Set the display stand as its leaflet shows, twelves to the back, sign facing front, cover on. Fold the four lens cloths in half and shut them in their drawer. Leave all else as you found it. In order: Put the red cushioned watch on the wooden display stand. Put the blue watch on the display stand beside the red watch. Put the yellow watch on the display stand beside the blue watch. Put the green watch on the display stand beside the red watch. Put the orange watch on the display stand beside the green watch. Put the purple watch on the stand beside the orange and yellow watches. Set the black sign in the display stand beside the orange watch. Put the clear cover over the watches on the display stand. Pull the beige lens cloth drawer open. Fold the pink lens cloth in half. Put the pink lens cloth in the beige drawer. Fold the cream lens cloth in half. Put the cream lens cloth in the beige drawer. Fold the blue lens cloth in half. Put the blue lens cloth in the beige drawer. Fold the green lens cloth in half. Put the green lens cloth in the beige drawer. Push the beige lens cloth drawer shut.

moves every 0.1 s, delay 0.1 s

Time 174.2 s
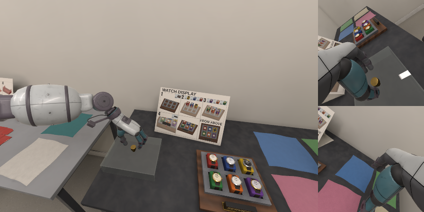C535 R678579315500600499515501599119t521487652i530630654m506630655e629451219 L468633357500600500401500514053t522479653i530406655m506405654e357547299 E510535

L501516500t500498500m500503500e504503504
L501515500i500501500m500501500e503502503
L501511500t500496500i500503500m500502500
L500507500t500501500i500501500m499500500
L500502500t500497500i500503500m500502500
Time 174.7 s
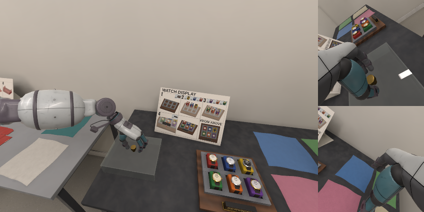C535 R678580315500600499515501599119t521487652i530630654m506630655e630452219 L469640357500600500401500514045t522475653i530410655m506408654e359550301 E510535

Lt499500500i500499500
hold
Lt500501500
Lt500499500i500503500m500501500
Lt500495500i500506500m500505500
hold
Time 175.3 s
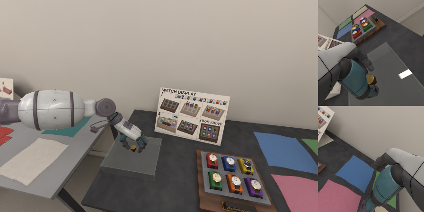C535 R678580315500600499515501599119t521487652i530630654m506630655e630452219 L469640357500600500401500514043t521474653i530411655m506410654e359550301 E510535

Lt500495500i500506500m500505500
Lt500496500i500506500m500505500
Lt500496500i500506500m500505500
Lt500496500i500506500m500505500
Lt500501500i500506500m500505500
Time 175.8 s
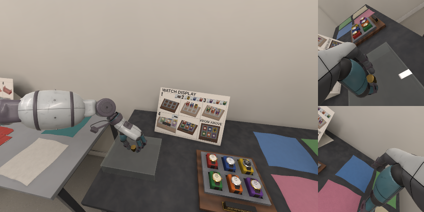C535 R678580315500600499515501599119t521487652i530630654m506630655e630452219 L469640357500600500401500514027t521468653i530421655m506418654e359550301 E510535

Li500506500m500505500
Li500506500m500505500
Li500501500m500505500
Li500500499m500505500
Lm500505500
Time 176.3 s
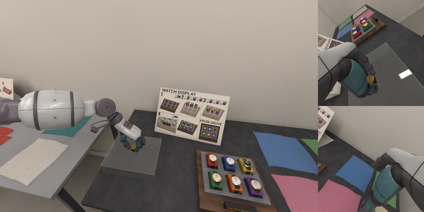C535 R678580315500600499515501599119t521487652i530630654m506630655e630452219 L469640357500600500401500514022t521469653i530426655m506426655e359550301 E510535

Lt500494499i500505499m500501499
Lt501484497i500511497m500504498
Lt502475493i500517494m500507496
Lt502480495i500513495m500506497
L500499500t502482495
L500496500
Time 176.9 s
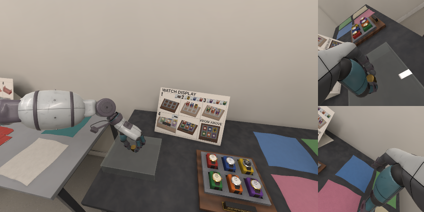C535 R678580315500600499515501599119t521487652i530630654m506630655e630452219 L469640357500600500401500514018t521466653i531428654m505428654e359550301 E510535

L501492500
L502486500t502480494i498514495m501506497
L504482499t502477493i498515494m501507497
L506477499t502475492i499517493m501508496
L507475498e502489502
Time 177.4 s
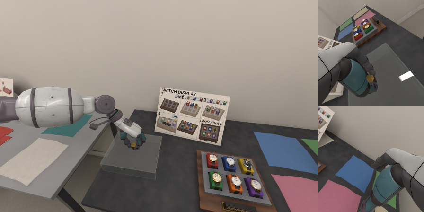C535 R678580315500600499515501599119t521487652i530630654m506630655e630452219 L470635357500600500401500514017t521465653i530428655m506428654e358549301 E510535

L508474499
L508475498
L508475498
L508475498
L507477499
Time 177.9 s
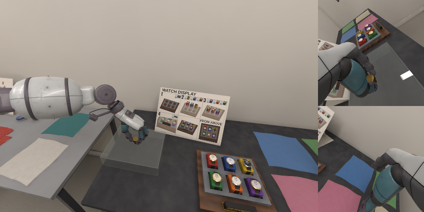C535 R678580315500600499515501599119t521487652i530630654m506630655e630452219 L474622356500600500401500514017t521465653i531428654m506427654e359544301 E510535

L506480499e502490502
L504486499
L503491499
hold
hold
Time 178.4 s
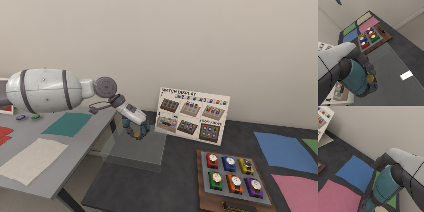C535 R678580315500600499515501599119t521487652i530630654m506630655e629451219 L476615355501600500401501514017t521465653i531428654m506427654e359541302 E510535

hold
L501499500t504476492
L505499499
L515498496
L526498493
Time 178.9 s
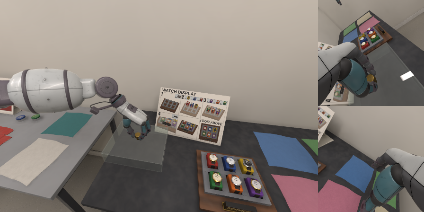C535 R678579315500600499515501599119t521487652i530630654m506630655e630451219 L478615355501600500401501514017t522465653i531428654m506427654e360541302 E510535

L537499491e521494521
L543499490e525492524
L546498489e527493525
L546498489e529494525
L545499489e530494524
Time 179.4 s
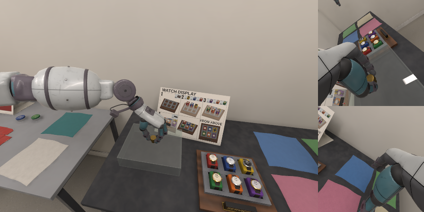C535 R678579315500600499515501599119t521487652i530630654m506630655e629451219 L498615351500600500401500514017t522465653i531428654m506428654e370538313 E510535

L545498489e532493523
L545498488e535493523
L545499489501499499500e537493522
L545499490e536493520
L545498489e538492519
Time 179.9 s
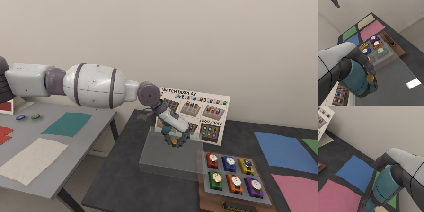C535 R678579315500600499515501599119t521487652i530630654m506630655e629451219 L522615347500600500401500513017t522465653i531428654m506428654e388535326 E510535

L545498488e542494519
L545499488t503476493i498518493m500507497e541493517
L545499489e541493515
L545497490e543493513
L545499489500500499500e544496512
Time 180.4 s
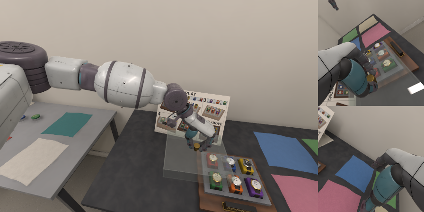C535 R678579315500600499515501599119t521487652i530630654m506630655e629451219 L546615342500600500401500513017t522465653i530428655m505428654e410531337 E510535

L546499490e544494510
L545499489e544496509
L545498489e544497507
L545499489e544498505
L544497490501500499500e543497503
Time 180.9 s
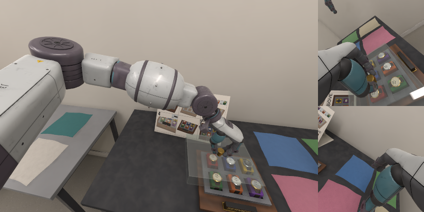C535 R678580315500600499515501599119t521487652i530630654m506630655e629451219 L570615337501600500401501513017t522465653i530428655m505428654e433530343 E510535

L540499490e539499502
L535500491e536498500
L524501495
L512504497
L502512499
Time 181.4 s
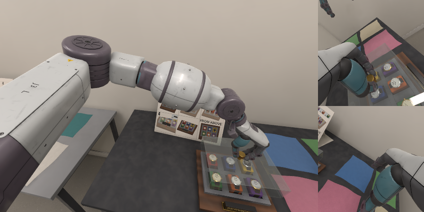C535 R678580315500600499515501599119t521487652i530630654m506630655e629451219 L587616334501600501401501513017t522465653i530428655m505428654e452529344 E510535

L500515500
L499518500
L500519499e503509501
L500516499e503506501
L500513499e502506501
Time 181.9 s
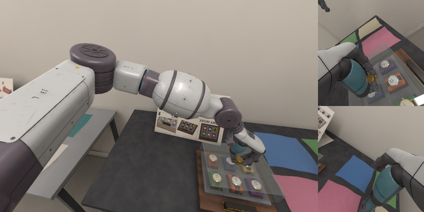C535 R678580315500600499515501599119t521487652i530630654m506630655e630451219 L588625334501600501401501513017t522465653i530428655m505428654e455534345 E510535

L500508500e501504500
Lt502476492i499519492e500501500
L499499500
hold
hold
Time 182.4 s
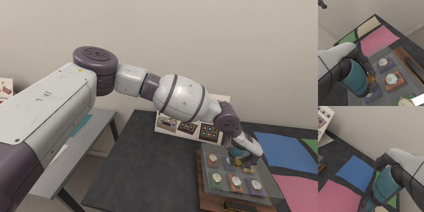C535 R678579315500600499515501599119t521487652i530630654m506630655e629451219 L588629334501600501401501513017t522465653i529428654m505428654e455536345 E510535

hold
hold
hold
L500499500500501499500
hold
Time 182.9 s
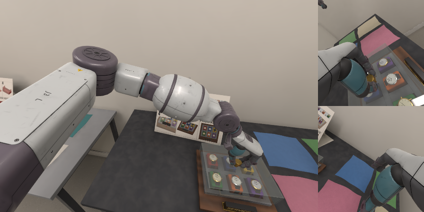C535 R678579315500600499515501599119t521487652i530630654m506630655e629451219 L588629334501600501401501513017t521465653i529428654m505428654e455536345 E510535

L499499500500502500500
L500499500500502500500
L500500499500502500500
hold
L499499500500502499500
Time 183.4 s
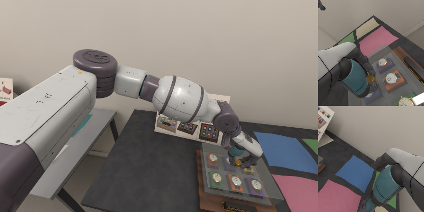C535 R678579315500600499515501599119t521487652i530630654m506630655e629451219 L588629334502600501401502517017t521465653i529428654m505428654e455538345 E510535

L499499500
hold
hold
hold
Lt501476493m501506498
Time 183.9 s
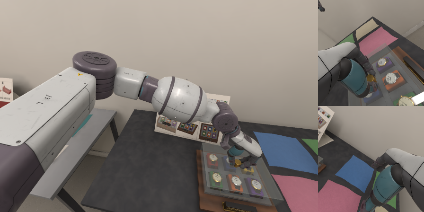C535 R678579315500600499515501599119t521487652i530630654m506630655e629451219 L587629334503600501402503518017t521465653i529428654m505428654e454539345 E510535

hold
L500499500
hold
hold
L499498499
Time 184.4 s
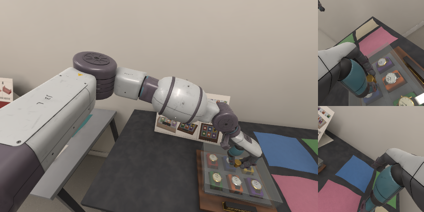C535 R678579315500600499515501599119t521487652i530630654m506630655e629451219 L588630334503600501402503518017t520466653i529429654m506427655e454539345 E510535

L499499499
L498500500
L499502500
L499502500t504475493
L500504500
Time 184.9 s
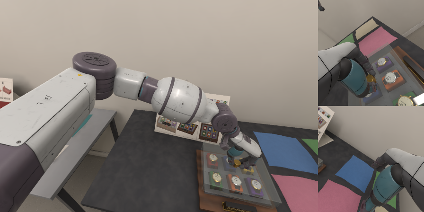C535 R678579315500600499515501599119t521487652i530630654m506630655e629451219 L587630334503600501402503518017t520466653i529429654m506427655e454540345 E510535

L500505500e502501500
L500506500e502501500
L500507500e502502500
Le501503500
hold
hold
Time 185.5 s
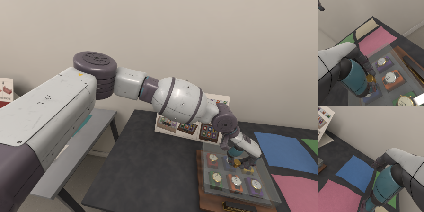C535 R678579315500600499515501599119t521487652i530630654m506630655e630452219 L587630334503600501402503518017t520466653i529429654m506427654e454539346 E510535

L499506500
L499505500
L500503500
L500501500t505475493
L500499500
L499497500
L499496500
L500496500
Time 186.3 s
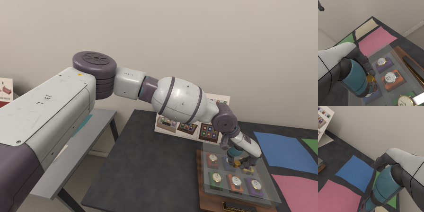C535 R678579315500600499515501599119t521487652i530630654m506630655e629451219 L587630334503600501402503518017t520466653i529429654m506427655e454539345 E510535

hold
L500498499
hold
hold
hold
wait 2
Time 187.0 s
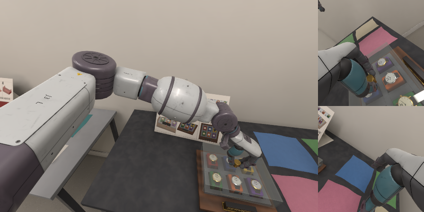C535 R678579315500600499515501599119t521487652i530630654m506630655e629451219 L587629334503600501402503518017t521466653i529429654m506427655e453539345 E510535

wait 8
L500498500t505475492
hold
hold
hold
hold
hold
hold
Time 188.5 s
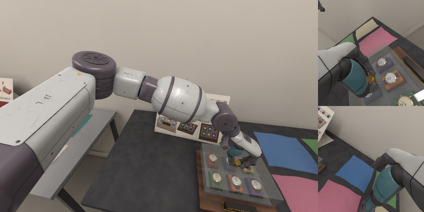C535 R678579315500600499515501599119t521487652i530630654m506630655e629451219 L587629334503600501402503518017t522466653i529428654m506428655e453539345 E510535

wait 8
L500500501
L500503501
L500505501
L500505500
L499503500
hold
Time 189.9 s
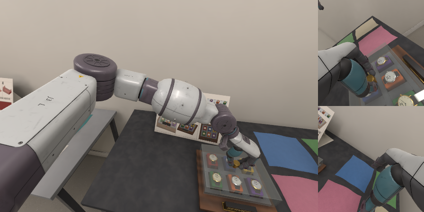C535 R678579315500600499515501599119t521487652i530630654m506630655e629451219 L587632334503600501402503518017t522466653i529428654m506428655e454541345 E510535

hold
hold
L500499500
L500500500
L500502500
L500503500e503499500
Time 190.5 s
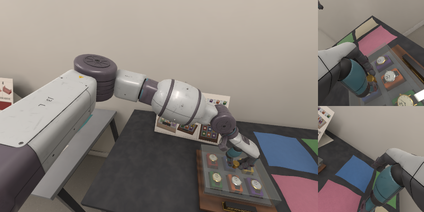C535 R678579315500600499515501599119t521487652i530630654m506630655e629451219 L587632334503600501402503518017t522466653i529428654m506428655e454541345 E510535

L500504499e503500500
L500503499e502501500
L500502499e501501500
L500502500e501501500
L500502500t503475493i500520492
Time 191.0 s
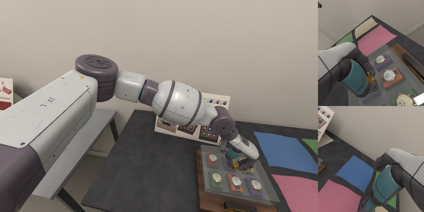C535 R678579315500600499515501599119t521487652i530630654m506630655e629451219 L587634334503600501402503518017t522465653i529428654m506428654e454542345 E510535

hold
hold
L500501499500501500500
L500500499
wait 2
L500501499t501487497i498509497m500503499
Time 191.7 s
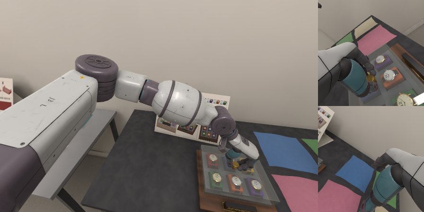C535 R678579315500600499515501599119t521487652i530630654m506630655e629451219 L587634334503600501402503519016t522465653i532430654m506428655e454542345 E510535

Lt500500499i500501500m500501500
Lt500501500i500499500m500499500
L500502500
Lt501500500i500499500m500499500
Li500499500m500499500
Lt500504500i501494500m500494500
L500500500t500507500i500486500m500489499
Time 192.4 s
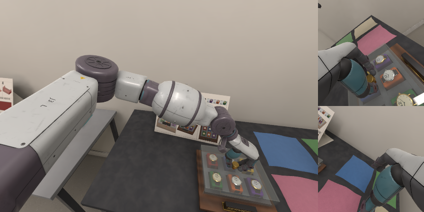C535 R678579315500600499515501599119t521487652i530630654m506630655e629451219 L587634334503600501402503519021t522468653i532427655m506426655e454542345 E510535

Lt500509500i499484500m500486500
Lt500509500i498486500m500487500
hold
Lt500502500i499496500m500496500
Lt500499500
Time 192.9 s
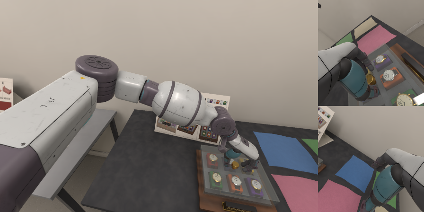C535 R678579315500600499515501599119t521487652i530630654m506630655e629451219 L587634334503600501402503519050t522479653i530408655m506408655e454542345 E510535

Lt500498500
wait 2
L500497500
L500493500
L500485500
L499479500
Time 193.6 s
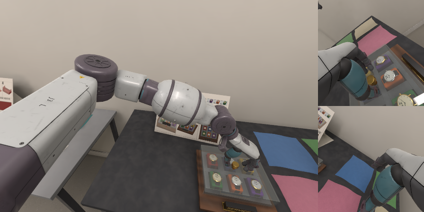C535 R678579315500600499515501599119t521487652i530630654m506630655e629451219 L587632334503600501402503519050t522478653i530407655m505407655e454541345 E510535

L497475500500498500500e495479499
L492476499500495500500
L484479498500490501500
L476482497499485501500
L472483496499483501500
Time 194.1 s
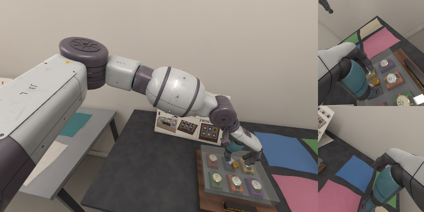C535 R678579315500600499515501599119t521487652i530630654m506630655e629451219 L582621333502600501400502509050t522478653i530407655m505407655e450530344 E510535

L471484495500483500500
L471485495500482501500
L471485496499482501500
L472484496499482501500
L472484496500482501500e475490494
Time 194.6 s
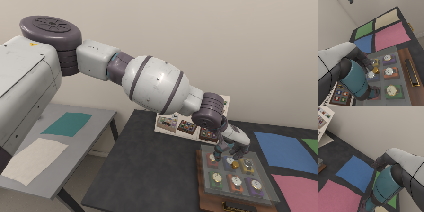C535 R678579315500600499515501599119t521487652i530630654m506630655e629451219 L567612331502600501403502477050t522478653i530407655m506407655e436519341 E510535

L471485496500482501500
L472484496499483501500
L472486495499483501500
L474486496500484501500e483489493
L481490497500488502500e490489495
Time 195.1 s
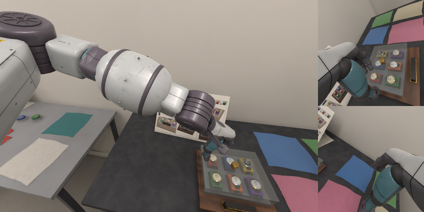C535 R678580315500600499515501599119t521487652i530630654m506630655e630452219 L553605328502600500415502447050t522478653i530407655m506407655e423516338 E510535

L490494499500494502500e496492497
L497498499500498501500
hold
L500501500
hold
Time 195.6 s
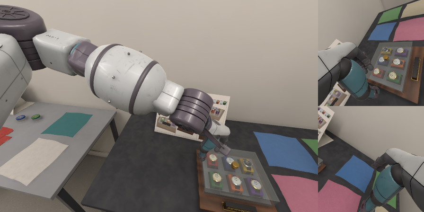C535 R678579315500600499515501599119t521487652i530630654m506630655e629451219 L549602327500600500420501440050t522478653i530407655m506407655e419513336 E510535

E498501
E485503
E461508
E428514
E396520
E369525
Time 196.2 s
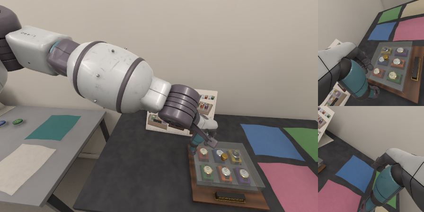C536 R666579336500600499502501600119t521487652i530630654m506630655e630451235 L536602332500600501428501431050t522478653i530407655m506407655e407513325 E503536

E350529
E341530
E343530
E356528
E378524
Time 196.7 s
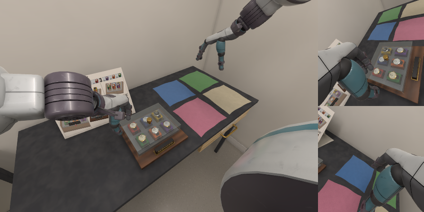C544 R551576418501600499433501575119t521487652i530630654m506630655e594448319 L459599326500600501495500400050t522478653i530407655m506407655e370510233 E460545

E408518
E443511
hold
hold
hold
